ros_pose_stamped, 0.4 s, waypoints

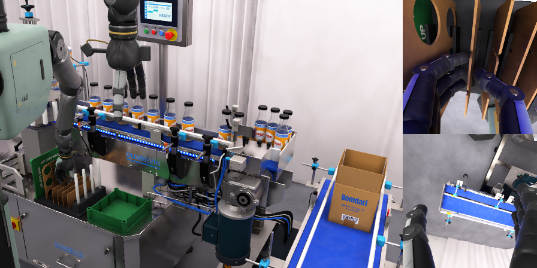R 446 -190 840, 0 0 -100, 0 100 0, 126, tips 0 -75 145, 23 74 147, 0 74 147, -23 74 147. L -89 650 98, -11 11 -99, 91 -38 -14, 8, tips 0 14 145, 23 -12 146, 0 -12 147, -23 -12 146. Base. Camera 660 -1035 1146, -4 91 -40, 100 6 4
right_pose: {position: {x: 0.4460, y: -0.1899, z: 0.8397}, orientation: {x: 0.000, y: 1.000, z: 0.002, w: 0.001}}
right_gripper: {position: 0.1261}
right_thumb: {thumb_x: 0.0000, thumb_y: -0.0753, thumb_z: 0.1451}
right_index: {index_x: 0.0230, index_y: 0.0736, index_z: 0.1467}
right_middle: {middle_x: 0.0000, middle_y: 0.0736, middle_z: 0.1467}
right_ring: {ring_x: -0.0230, ring_y: 0.0736, ring_z: 0.1467}
left_pose: {position: {x: -0.0891, y: 0.6502, z: 0.0980}, orientation: {x: -0.830, y: -0.552, z: 0.016, w: 0.075}}
left_gripper: {position: 0.0084}
left_thumb: {thumb_x: 0.0000, thumb_y: 0.0137, thumb_z: 0.1452}
left_index: {index_x: 0.0230, index_y: -0.0121, index_z: 0.1461}
left_middle: {middle_x: 0.0000, middle_y: -0.0123, middle_z: 0.1467}
left_ring: {ring_x: -0.0230, ring_y: -0.0121, ring_z: 0.1461}
base: {forward: 0.0000, left: 0.0000, turn_left: 0.000}

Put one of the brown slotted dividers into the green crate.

right_pose: {position: {x: 0.4459, y: -0.1900, z: 0.8398}, orientation: {x: 0.000, y: 1.000, z: 0.003, w: 0.001}}
left_pose: {position: {x: -0.0884, y: 0.6507, z: 0.0984}, orientation: {x: -0.832, y: -0.549, z: 0.014, w: 0.073}}
left_gripper: {position: 0.0000}
left_thumb: {thumb_x: 0.0000, thumb_y: 0.0077, thumb_z: 0.1452}
left_index: {index_x: 0.0230, index_y: -0.0067, index_z: 0.1471}
left_middle: {middle_x: 0.0000, middle_y: -0.0072, middle_z: 0.1467}
left_ring: {ring_x: -0.0230, ring_y: -0.0067, ring_z: 0.1471}
base: {forward: -0.0001, left: 0.0000, turn_left: -0.001}
